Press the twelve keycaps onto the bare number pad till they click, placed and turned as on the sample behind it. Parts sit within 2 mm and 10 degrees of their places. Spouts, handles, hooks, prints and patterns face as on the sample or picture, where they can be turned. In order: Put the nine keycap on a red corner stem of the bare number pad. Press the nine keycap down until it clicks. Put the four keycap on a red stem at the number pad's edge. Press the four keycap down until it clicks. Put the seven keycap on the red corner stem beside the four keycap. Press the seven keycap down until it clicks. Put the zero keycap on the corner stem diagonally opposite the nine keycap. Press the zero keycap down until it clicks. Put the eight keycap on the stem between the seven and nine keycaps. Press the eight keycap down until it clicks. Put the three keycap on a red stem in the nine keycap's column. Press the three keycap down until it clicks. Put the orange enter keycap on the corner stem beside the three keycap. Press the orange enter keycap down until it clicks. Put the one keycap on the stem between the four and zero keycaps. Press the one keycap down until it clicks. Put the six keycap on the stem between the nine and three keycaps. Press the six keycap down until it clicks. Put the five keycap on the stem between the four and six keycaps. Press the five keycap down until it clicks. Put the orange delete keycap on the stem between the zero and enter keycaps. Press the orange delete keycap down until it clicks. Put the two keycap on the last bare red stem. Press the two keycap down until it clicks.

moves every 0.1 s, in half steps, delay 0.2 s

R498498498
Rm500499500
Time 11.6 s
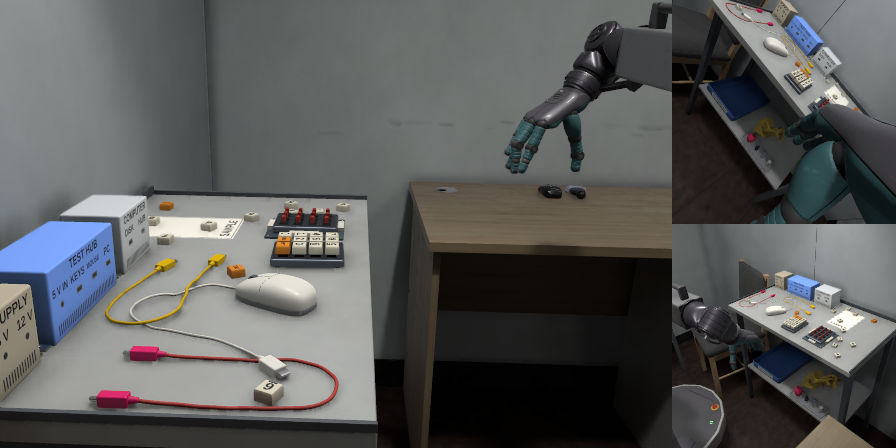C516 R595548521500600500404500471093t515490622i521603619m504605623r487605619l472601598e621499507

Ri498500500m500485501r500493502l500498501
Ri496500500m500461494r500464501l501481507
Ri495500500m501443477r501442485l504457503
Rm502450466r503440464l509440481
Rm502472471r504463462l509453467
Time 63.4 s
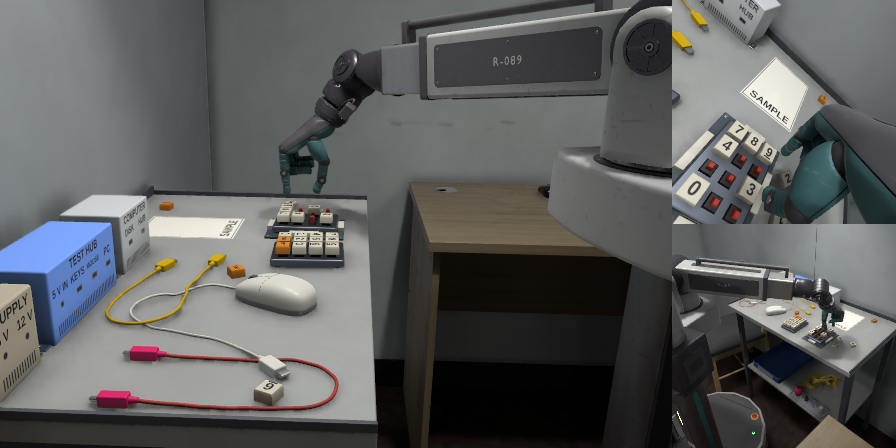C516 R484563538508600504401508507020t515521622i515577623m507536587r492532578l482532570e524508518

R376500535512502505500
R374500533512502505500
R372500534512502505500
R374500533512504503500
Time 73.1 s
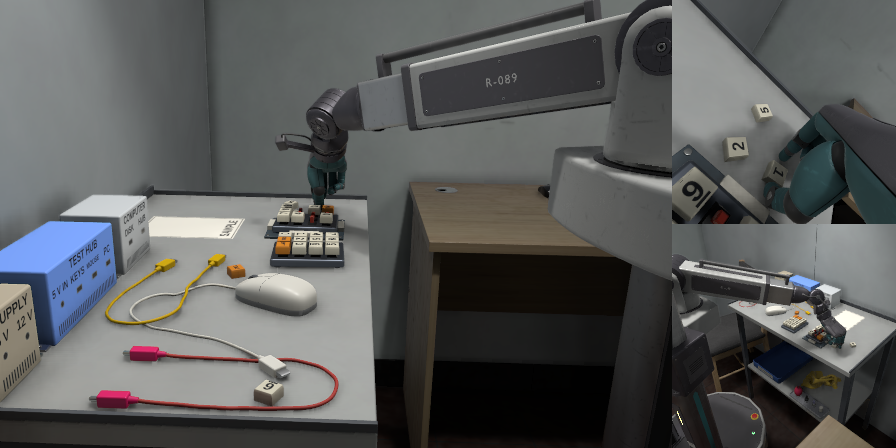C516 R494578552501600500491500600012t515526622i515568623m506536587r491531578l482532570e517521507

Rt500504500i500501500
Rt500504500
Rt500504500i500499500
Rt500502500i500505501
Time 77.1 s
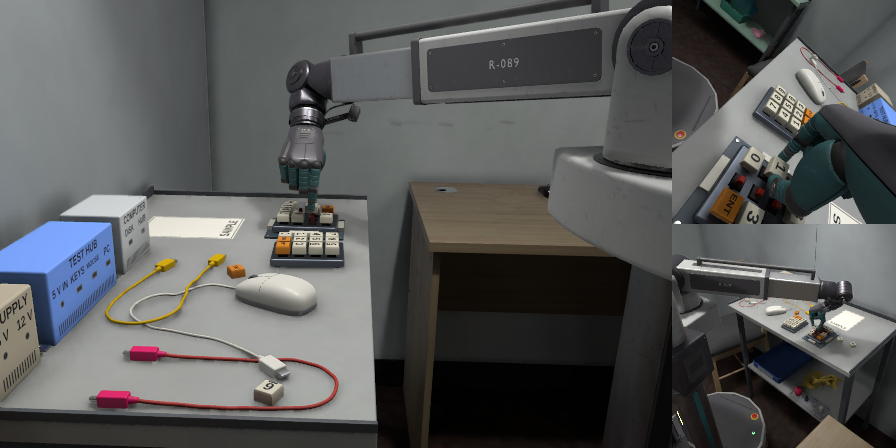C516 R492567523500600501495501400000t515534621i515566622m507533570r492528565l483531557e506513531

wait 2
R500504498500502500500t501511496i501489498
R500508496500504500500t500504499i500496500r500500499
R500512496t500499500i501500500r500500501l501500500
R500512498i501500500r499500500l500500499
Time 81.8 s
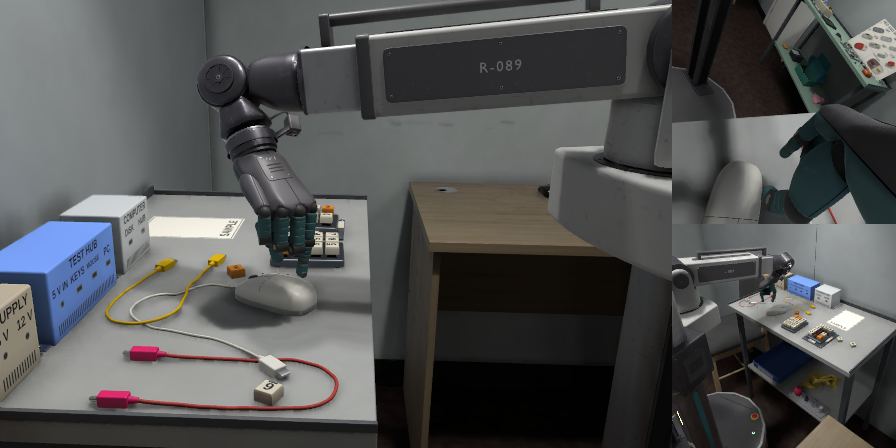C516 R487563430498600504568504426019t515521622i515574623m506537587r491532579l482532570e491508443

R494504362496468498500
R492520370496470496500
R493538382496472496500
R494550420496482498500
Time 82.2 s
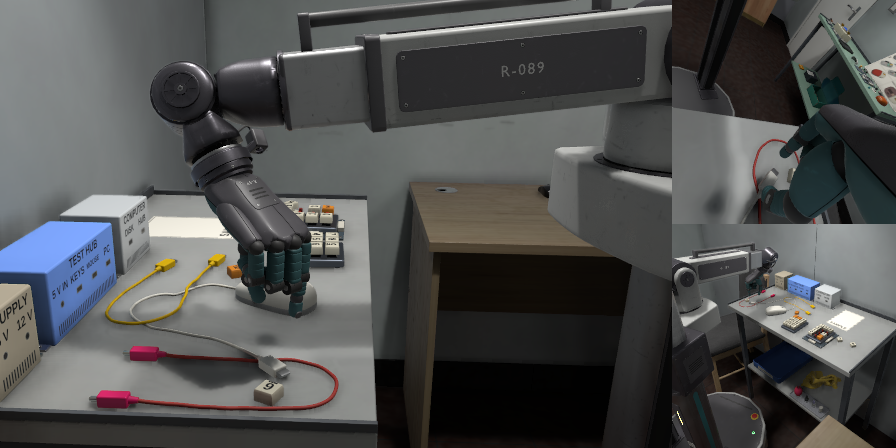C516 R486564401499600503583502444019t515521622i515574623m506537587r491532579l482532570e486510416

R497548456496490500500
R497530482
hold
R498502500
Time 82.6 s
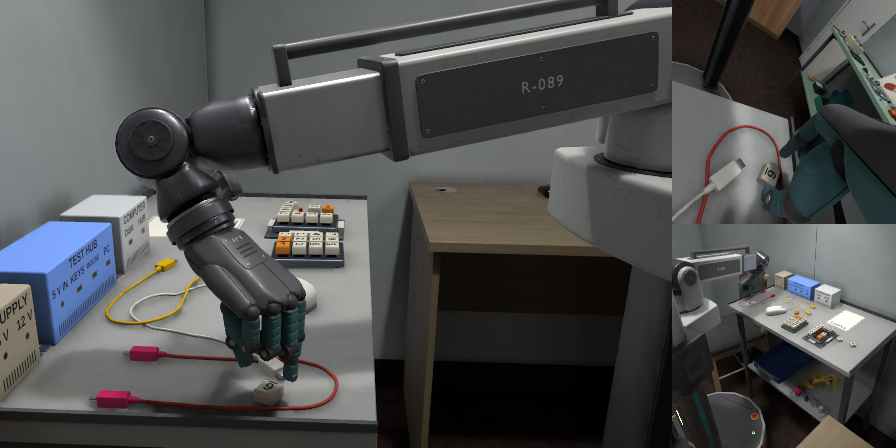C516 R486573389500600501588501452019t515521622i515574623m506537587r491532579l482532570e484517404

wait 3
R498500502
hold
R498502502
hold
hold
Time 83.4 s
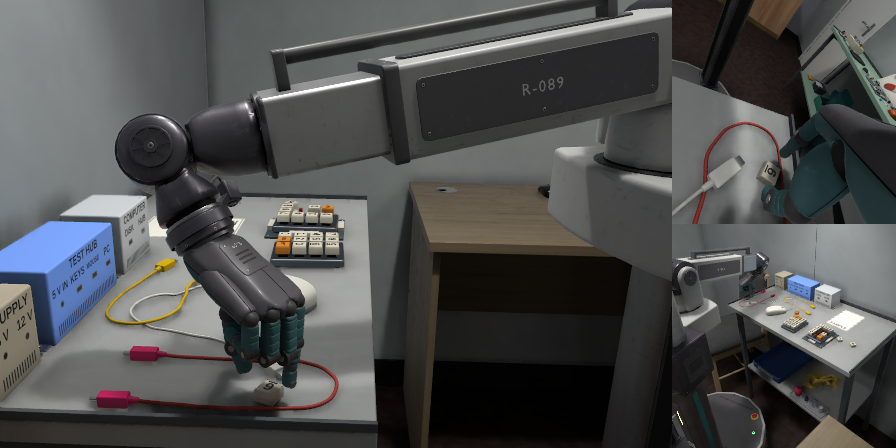C516 R485573390499600501588501452019t515521622i515574623m506537587r491532579l482532570e484518405

hold
R498514502t500504500i500492500
R496526502t500508499i500490499
R496524500t499510499
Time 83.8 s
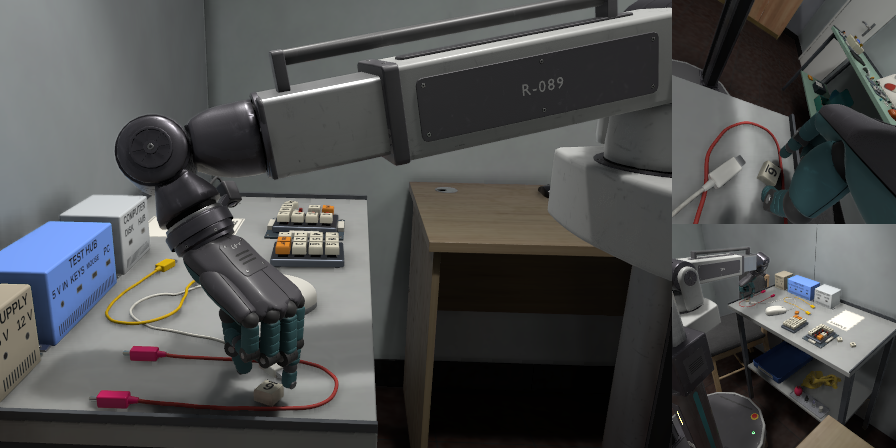C516 R485574390500600501588501452017t515522622i515572623m506537587r491532579l482532570e484519405

R498512500t499505500i500495500
R500506500t500503500i500499500
Rt501499500i500503500
Rt501506498i500497499m500499499r500499498
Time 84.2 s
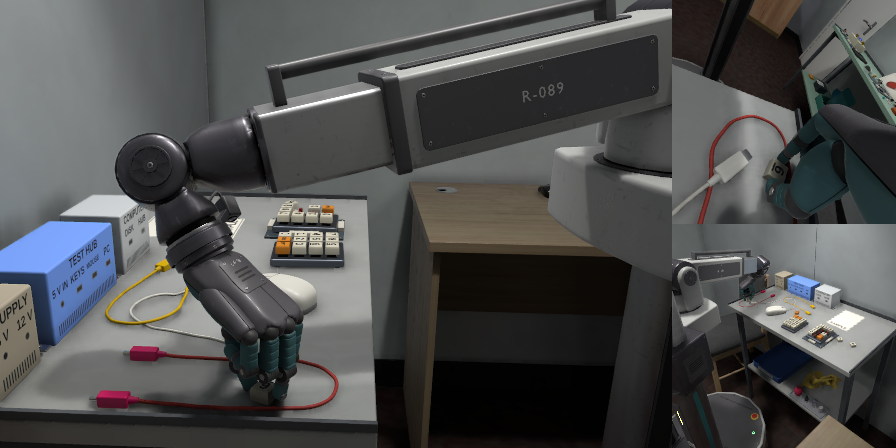C516 R485578390499600501588501452006t515530622i515564623m506537587r491532579l482532570e483521405

Rt501512496i501489498m500498496r501499496l501499497
Rt502517494i503483496l502499496
Rm500498496r500499496
Ri503484496m500498496r500499496l501499496
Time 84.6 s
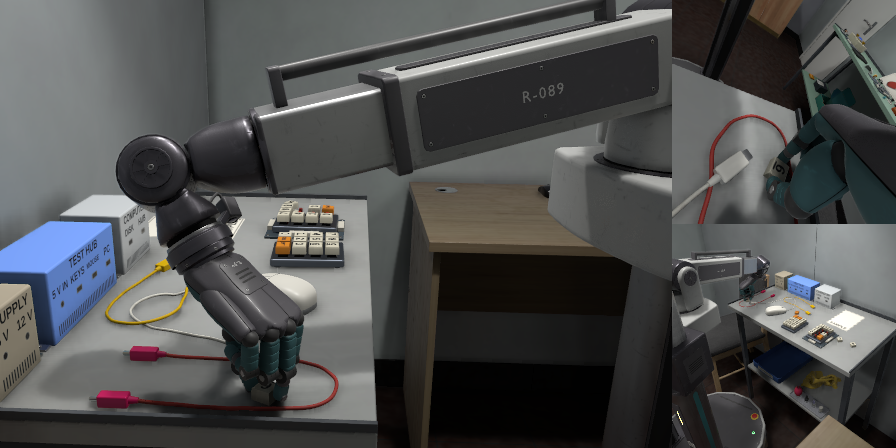C516 R485578390499600501588501452003t515532621i515564622m506535584r491531577l482531568e483521405

Ri502484496m500498496r500499496l501499496
R498496504500500498500t502516495m500499496r500499496l501499496
R497474520500504500500m500499496r500499496l501500496
R497452542500510500500m500499496r500499496
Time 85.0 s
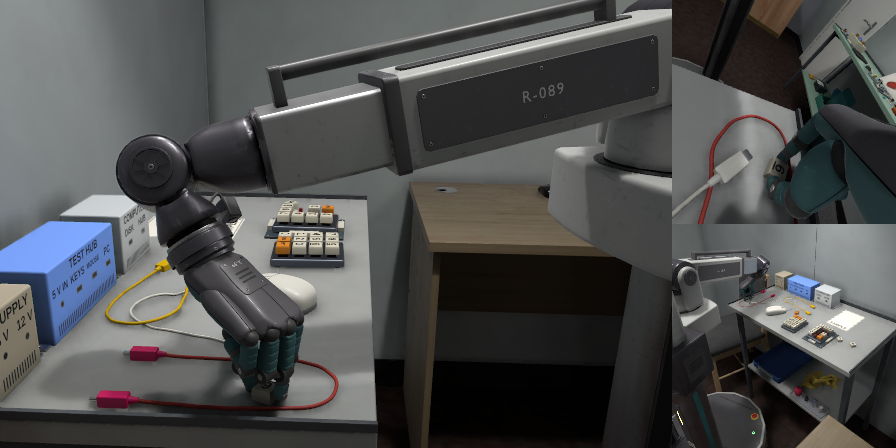C516 R485578390500600501588501452001t515532621i516564622m506533580r492530572l484530563e483521405

R498440578500518500500m500499496r500499496l500500498
R498442610500524500500m501499496r500499496l500500498
R498456629500528500500
R498472635502530500500i502485496m500500497r500500496l500501499
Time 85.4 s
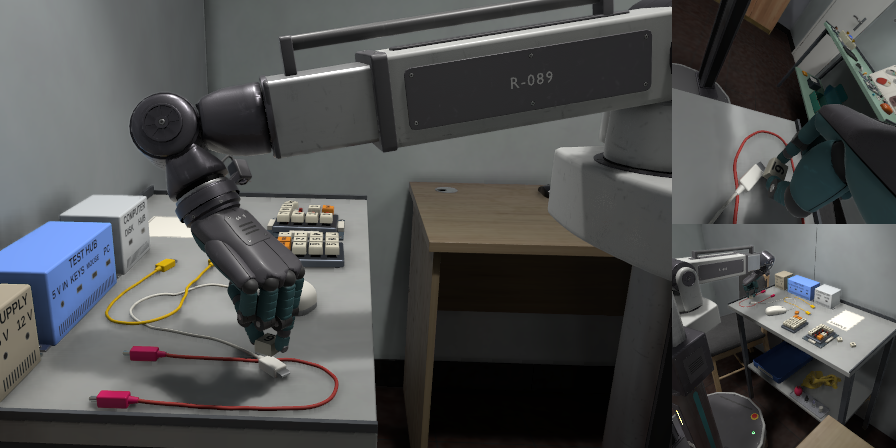C516 R485568402500600500583500444000t515532622i516563622m507532575r492528568l484530559e484514414

R498488635502530498500
R498496635502530498500
R496500635502530500500m500501498r500501497
R496502635502530500500
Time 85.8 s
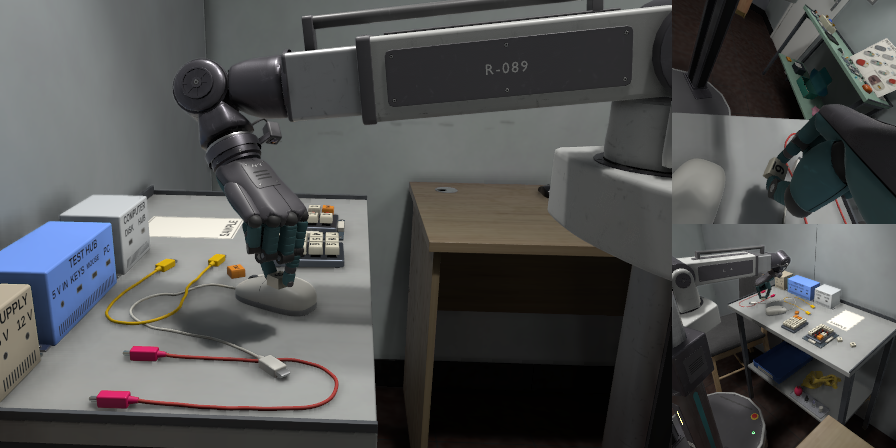C516 R486562430500600500569500427000t515533622i516564622m507532571r492528565l483531557e488509441

R496502635502530500500
R496502635504530500500
R498502637504530500500
R498502635502530500500
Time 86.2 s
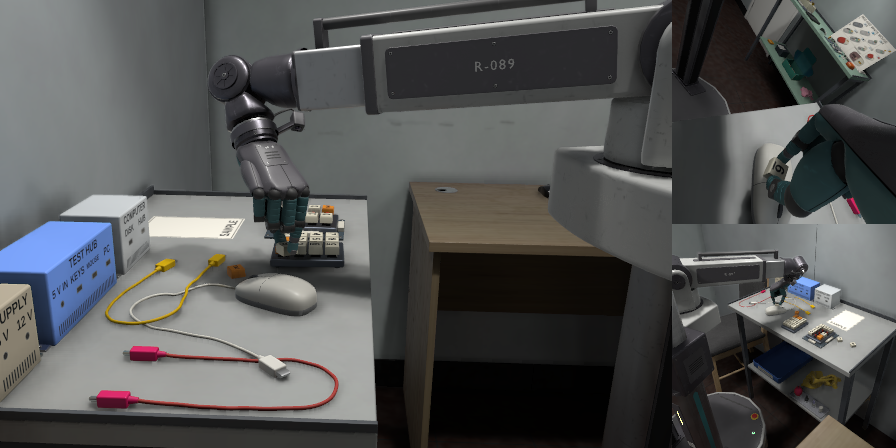C516 R486562458500600499551500414001t515533622i516564622m507533570r492529564l483531556e491509467

R496500635502530500500
R496500635502530500500
R496500635502530500500
R496502635502530498500
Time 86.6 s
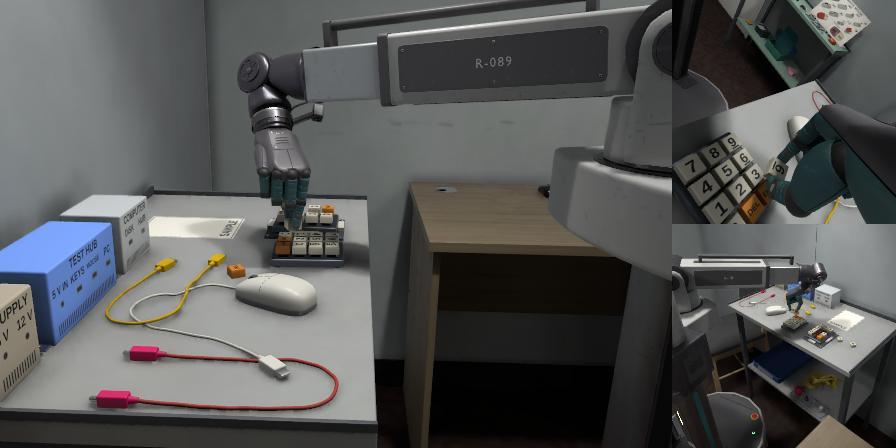C516 R486562489500600500529500404001t515533622i516564622m507533570r492529564l483531556e495509501

R496502633502530498500
R496502631502528500500
R497508627502528500500
R496516611502524500500
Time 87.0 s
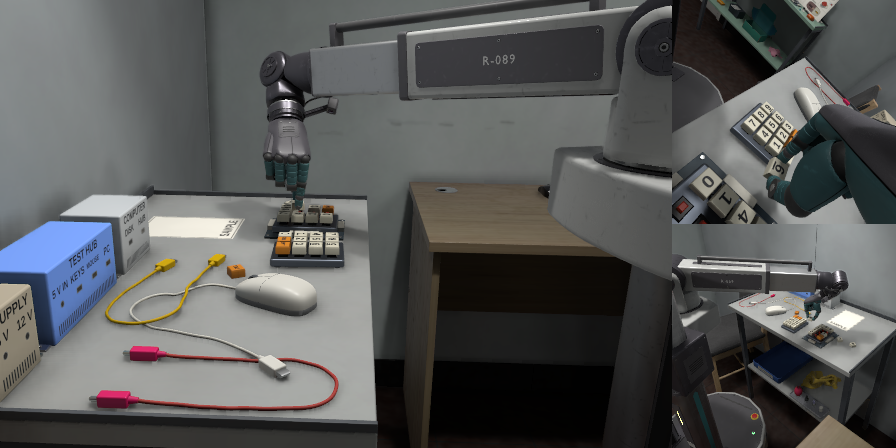C516 R486562517501600499507499400001t515533622i516564622m507533570r492529564l483531556e498509527

R496522575502518500500
R497522540
R499514514504504500500
R498506502
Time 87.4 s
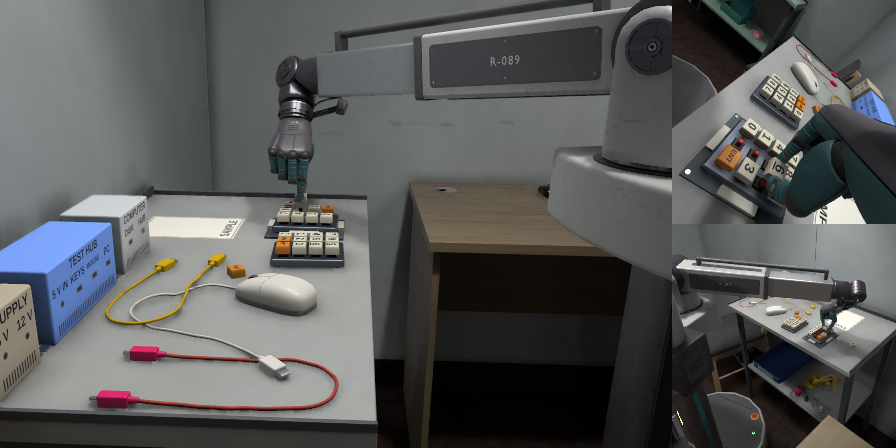C516 R486566535501600499494499400001t515533622i516564622m507533570r492529564l483531556e500513543

hold
hold
hold
hold
R498498496
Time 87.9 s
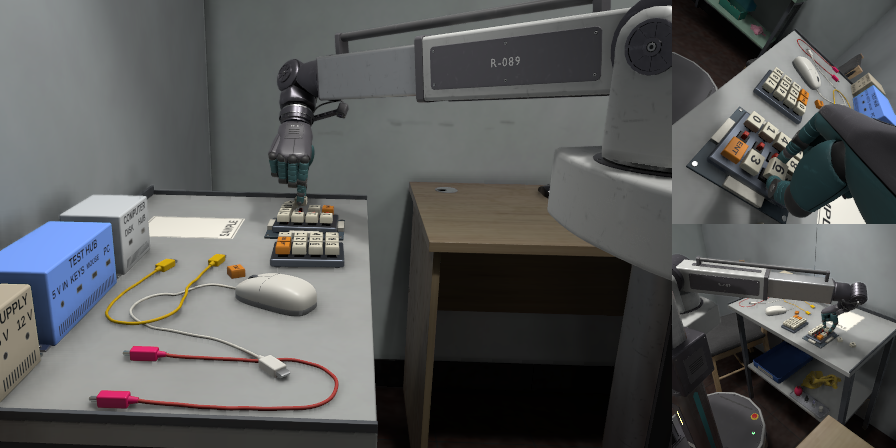C516 R486567535501600501493501400001t515533622i516564622m507533570r492529564l483531556e500513543

hold
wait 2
R500506496498498500500t501508497i501492498r500500499
R498512496t500501500i500501500r500501500l500501500
R498514498t500499500r499500500l500500499
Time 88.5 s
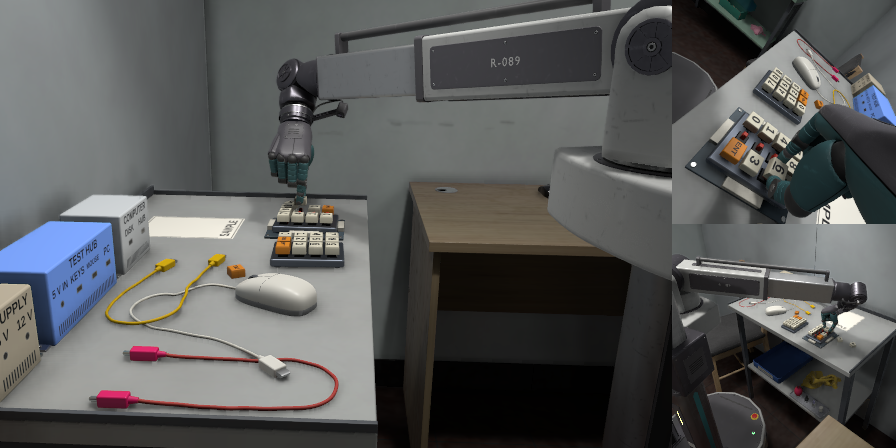C516 R486568535501600500494500400001t515532622i516564622m507533570r492529564l483531556e500514543

R498512498t500499500r500500499l500499500
R500508498t500499500i501500500r500499500l500499500
Rt500499500i500501500
R498496498t500495500i499505500m500500501r500500501l500500501
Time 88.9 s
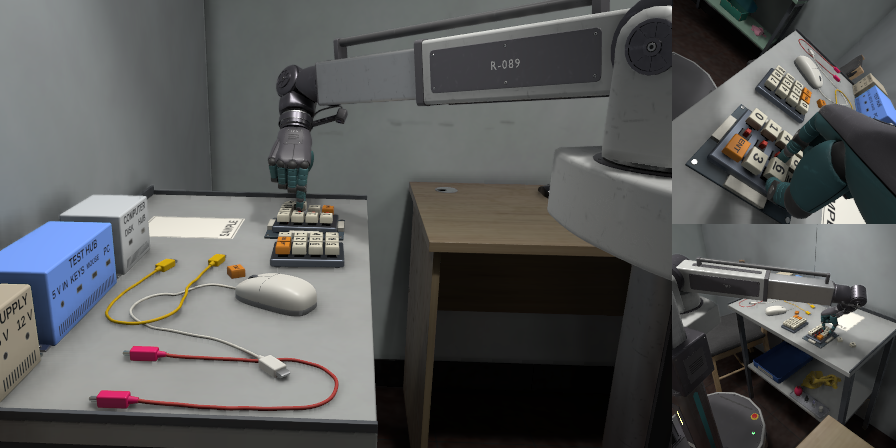C516 R486570535501600500494500400004t515530622i516566623m507533570r492529564l483531556e500516543

R498490498t500493499i499507500m500502505r499501505l501499505
Rt500494500i499508500m500501510l500501507
Rt500498500i499504500m499502512l500502510
Ri500500501r500501507l500502508
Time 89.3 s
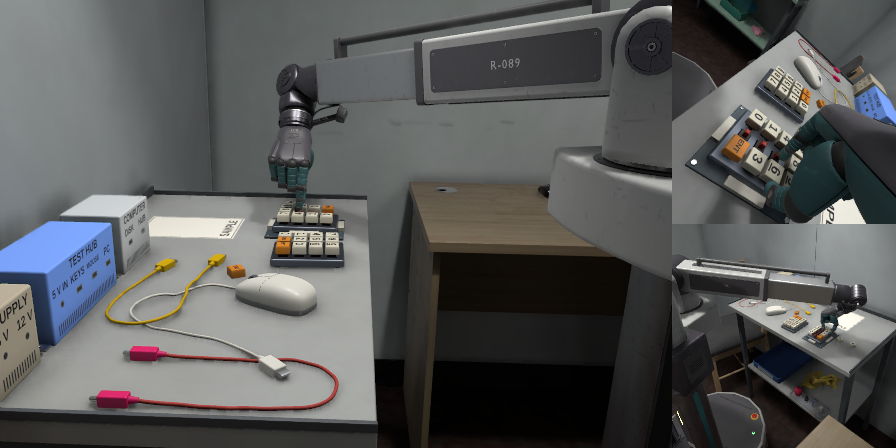C516 R486569535501600500494500400012t515525621i515571623m507534573r492529568l483530559e500515543

Ri500497500m500502504r500502507l500501505
R498498498m500501503r500501504
R498490504504500500500m500501503r500501503l500501502
R499482512508500499500l500501503
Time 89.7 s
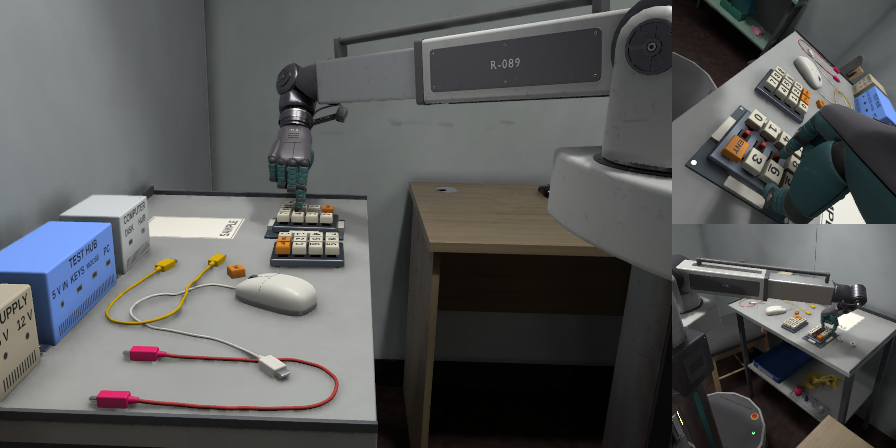C516 R486569535501600500494500400014t515524622i515571623m507536584r492531576l482532567e500515543

R499486520512500499500m500501502
R498492524514500501500i500501500l500500502
R497502518512500501500
R499508508508500499500
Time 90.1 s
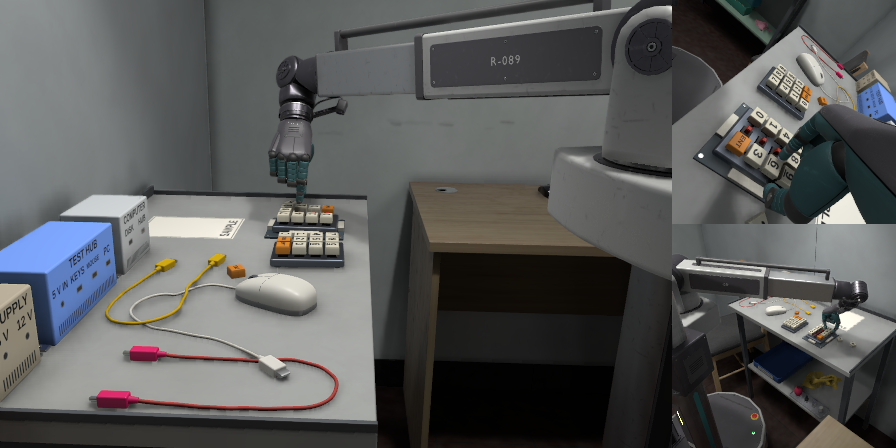C516 R486566539501600507494507400015t515524622i515571623m506536587r492532578l482533570e500511544

R498512502
R498514500
R498516498
R498522500
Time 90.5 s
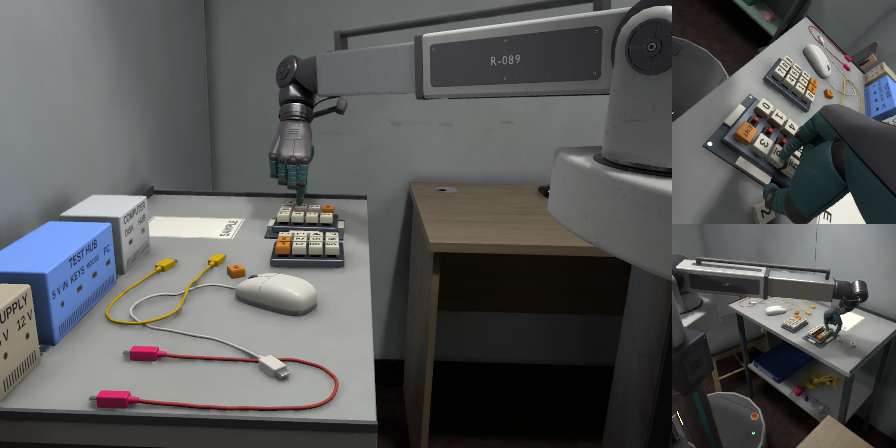C516 R486568540501599510494510401015t515524622i515571623m506537587r492532578l482532570e499512544

hold
R498520502i500502501
hold
hold
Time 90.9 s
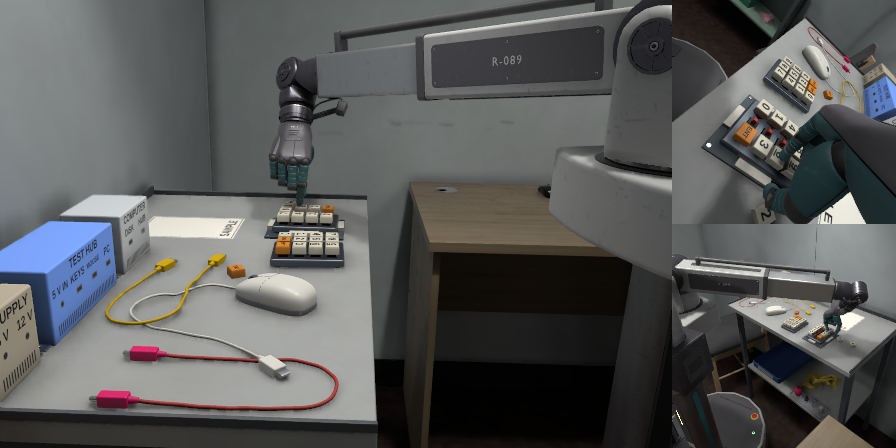C516 R486568540501600509495509401014t515524622i515569623m506537587r492532578l482532570e499513544

R495506514500510500500t500498500i500506500
R488492531498522500500t500497500i500508500
R481488562494538502500i499507500
R476490584494550502500i500502500
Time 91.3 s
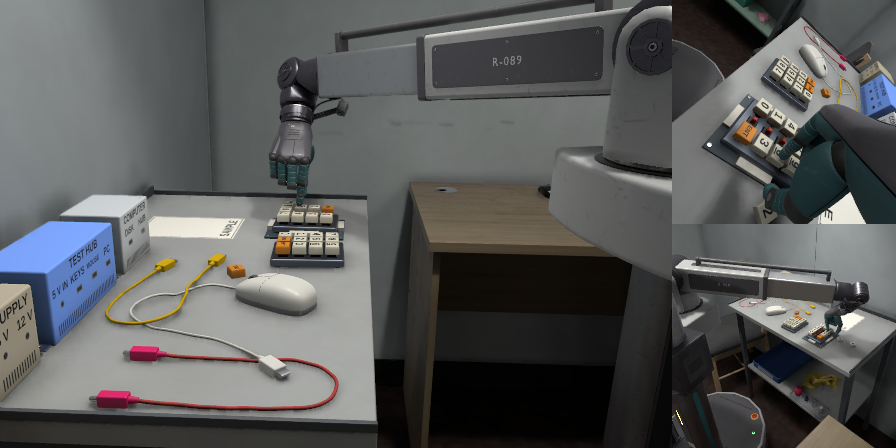C516 R486568542501600508490508401017t515523622i515573623m506537587r492532578l482532570e500513545

R475504594492556503500i500499499
R476518586494554502500i500497500
R484528559496538502500
R490530531498520502500
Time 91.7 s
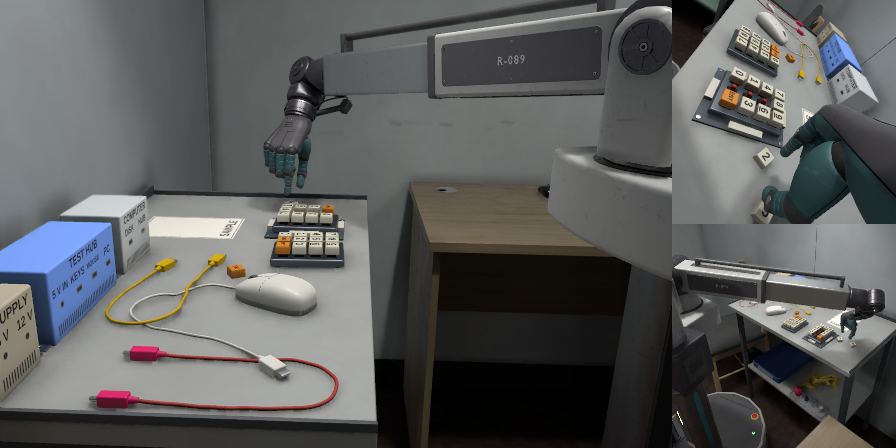C516 R481569561502600501452502412019t515521622i515575623m506537587r492532578l482532570e504514565

R495520510500508502500
hold
hold
hold
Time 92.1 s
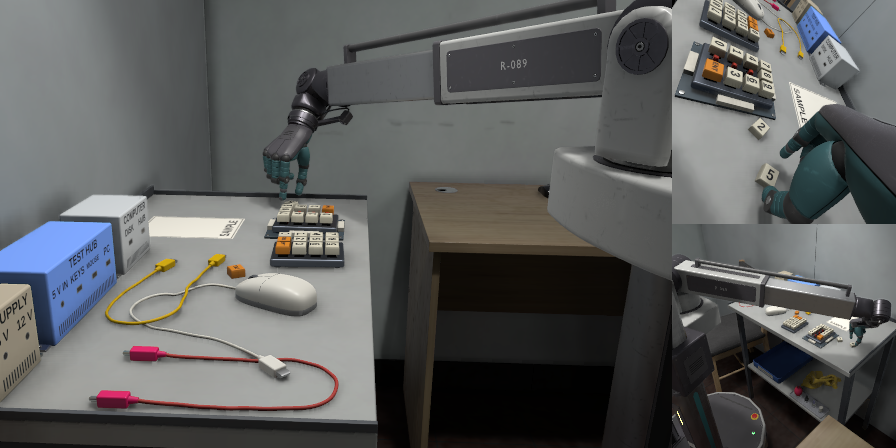C516 R479573565501600500444500417019t515521622i515574623m506537587r492532578l482532570e505518569

R500514498t500503500i500491499
R500526498t500506500i501489499
R500524498t500509500i501492499
R498512498t500510500i500498500
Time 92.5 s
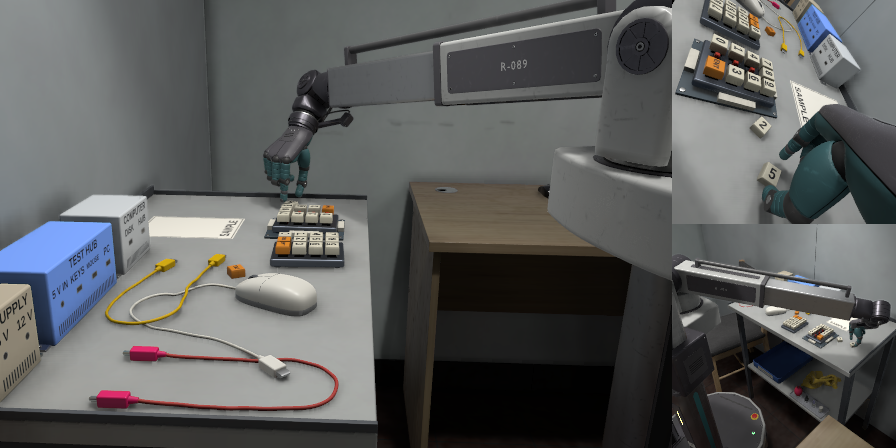C516 R480575565501600500444500417015t515523622i515569623m506537587r492532578l482532570e505519569

R498506498t500503500
Rt500498500
Rt500502499i500498500m500499499r500500499
Rt501510497i501492498m500498496r500499496l501499497
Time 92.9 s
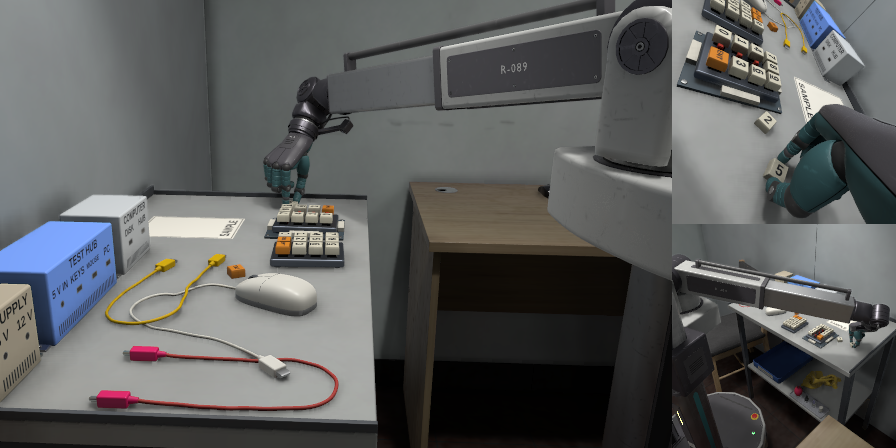C516 R480578565501600500444500417006t515530622i515565623m506537587r492532578l482532570e505522569

Rt502518494i502485496m500498496
Ri503485496m500498496r500499496l502499496
Ri502485496m500498496r500499496l502500496
Rm500498496r500499496l502500496
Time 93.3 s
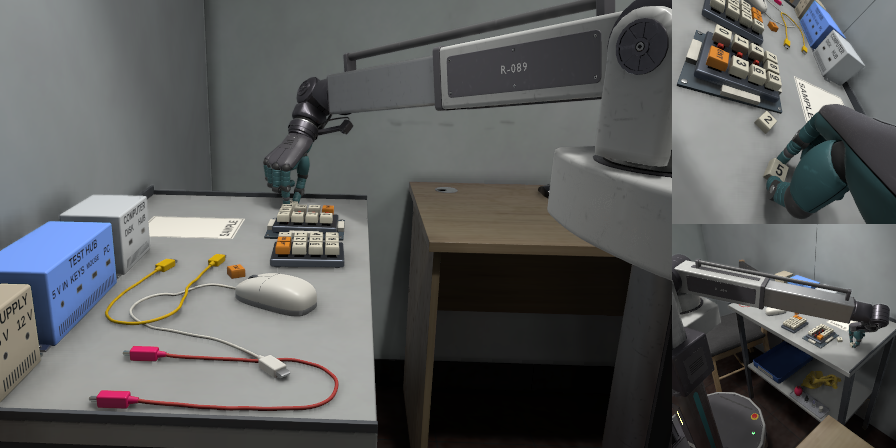C516 R480578565501600500444500417002t515532621i516563622m506535583r492531575l483531567e505522569

R500494494500502500500m500499496r500499496l501499496
R503474482500512500500m500499496r500499496l501499496
R505450464500528500500m500499496r500499496l500499496
R511442435500550500500m500499496r500499496
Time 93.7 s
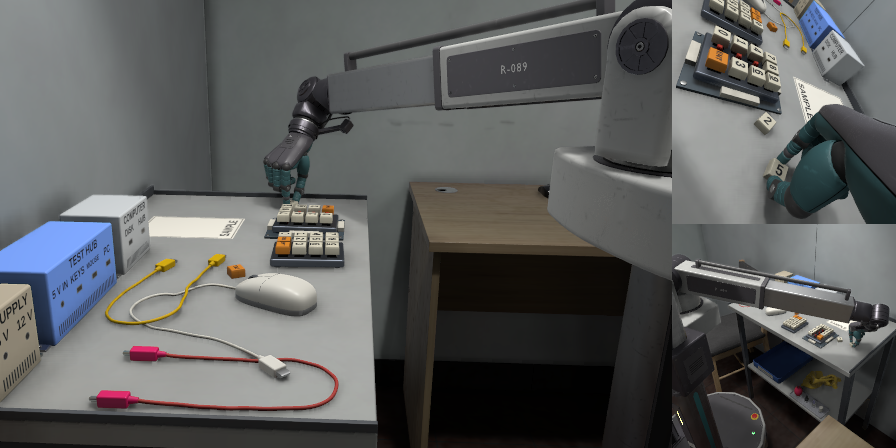C516 R480576564501600500441500419001t515533621i516563622m507533578r492529571l484530562e506521567

R515448409500570500500m500499496r500499496l500500498
R518470394500580500500m500500496r500500496
R518486392502584502500
R517498398502580502500m500500497r500500497l500501499
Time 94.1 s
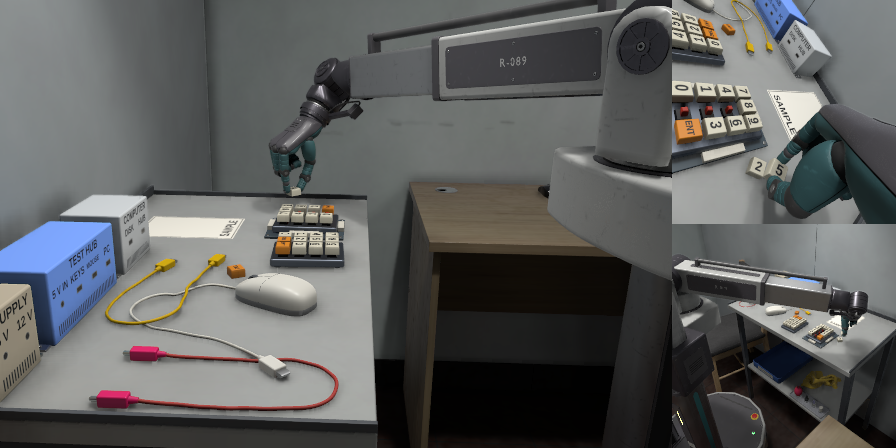C516 R483566547501600500411501454000t515533621i516563622m507532573r492528566l483530558e519512543

R515504409500572500500
R509508437500550500500
R504506468500526502500
R501504488
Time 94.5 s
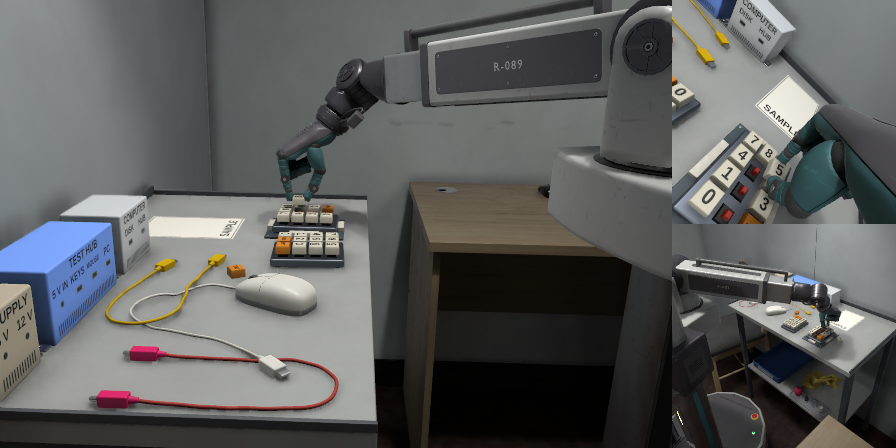C516 R486566530501600501400501499000t515533621i516563622m507532571r492528564l483531557e528511517

R500502496500502500500
hold
hold
R498506500500500498500t501511497i502489498
R496510500t500504499i500496499
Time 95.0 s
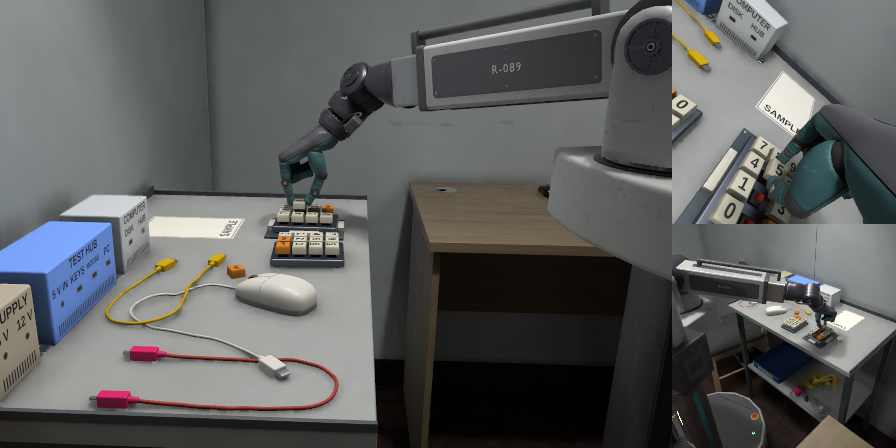C516 R486567528500600501400500506000t515533621i516563622m507532570r492528564l483531556e530512510

R496508500t500499500i500500499r500500501
R498506498i500501500r500500501
Rt500500499i500501500r500500499
Rt500500499i500501500r500500499
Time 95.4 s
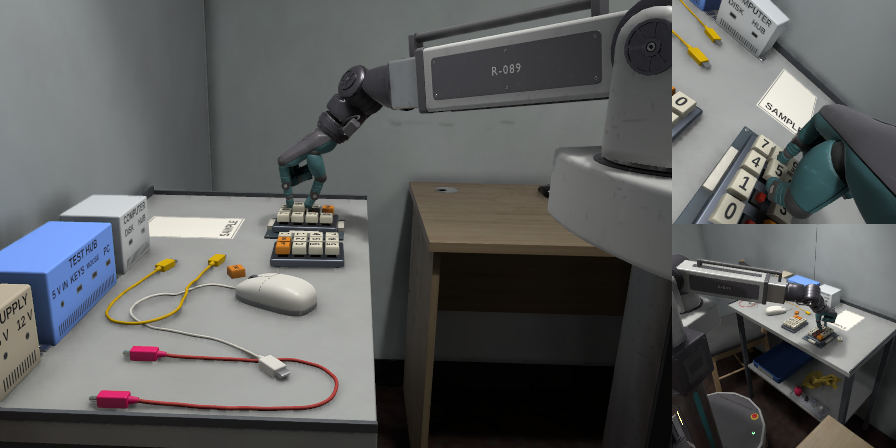C516 R486568528501600501400500506003t515530622i515564623m507532570r492528565l483531557e529513510

Rt500498500i500503500
Rt500497500i500503499
Ri500502500m500500502r500500501l500500501
Rt500496501i499503500m500502506r500500503l500500506
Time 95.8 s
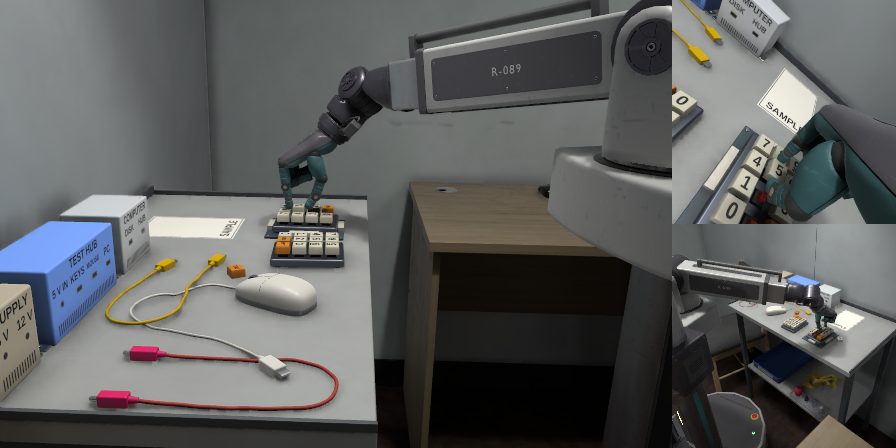C516 R486569528500600501400500506005t515529621i516567623m507532570r493528565l483531557e529513510

Rt500495501i499504501m500501506r499502507l500500505
Rt501495500i500504500m500503511r499501507l500501509
R498498498t500496500i500503500m500502507l500500504
Rt500498500m499502505r500501503
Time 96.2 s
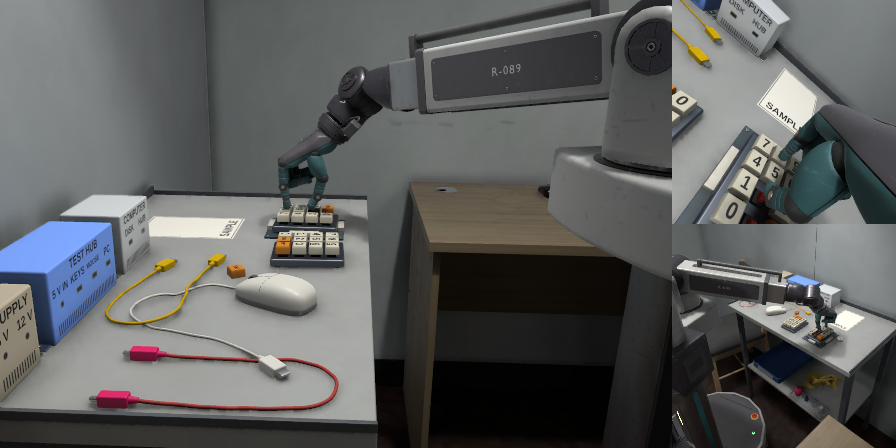C516 R486569528500600501400500506012t515525622i515571623m507533576r492529570l483531562e529513510

Rm499501503r500501503l500501502
Rm500501503
Rm500501503r499501503l500501505
hold
R500500498m500501502l500501503
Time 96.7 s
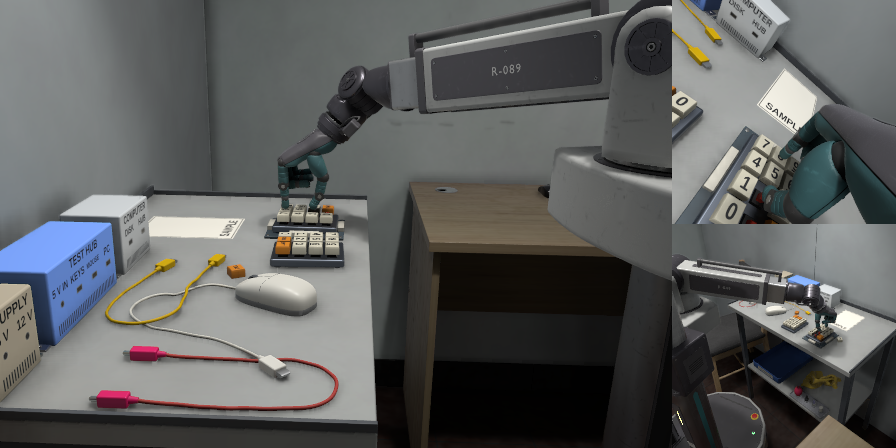C516 R486568528500600501400500506018t515522622i515573623m506536585r492531576l482532567e529513510

R506494498500500496500
R512488499499500492500m500500501
R522488500499500488500l500500501
R526494500499500484500
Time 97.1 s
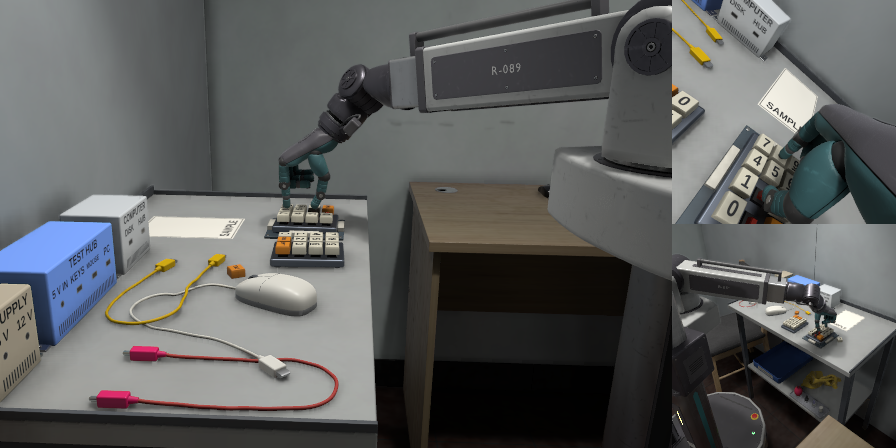C516 R487567528503600500400503506018t515522622i515573623m506537587r491531578l482532570e530512510

R520502501499500488500
R510508499500500494500
R502514498
R500516498
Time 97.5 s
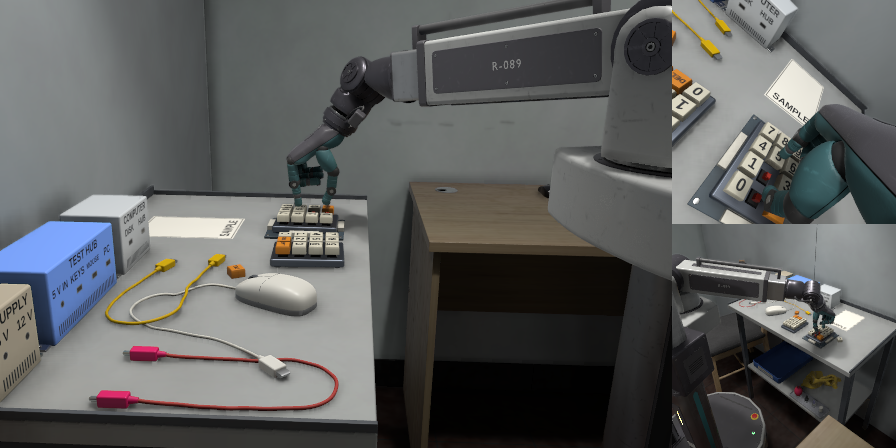C516 R492567528510599500401510506018t515522622i515573623m506536587r491531578l482532570e530510511

R498520498i500501500
R498524500
hold
R500522500i500503499
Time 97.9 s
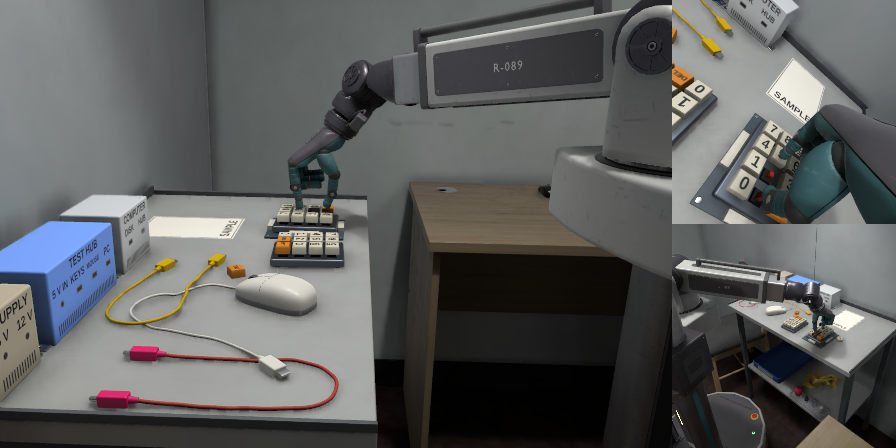C516 R492568528509600500401509507017t515522622i515572623m506536587r491531578l482532570e530512511

hold
Ri501504499
hold
R502526500
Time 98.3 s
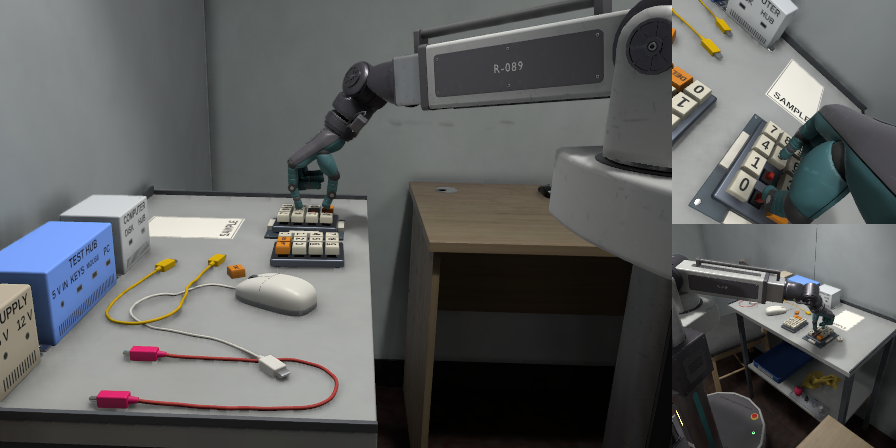C516 R492568528508600500401508507018t515522622i515572622m506536587r491531578l482532570e531512511

R502528500i500504501
R502530500
Ri500505501
Ri500505501
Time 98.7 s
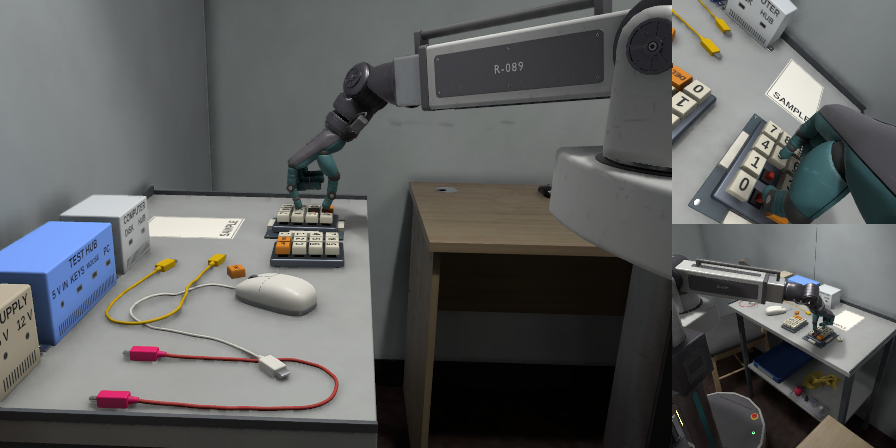C516 R492568528507600500400507507017t515522622i515572622m506536587r491531578l482532570e531512511

hold
R502528500i501506501
R502514500
R500500500i501506501
R498492500
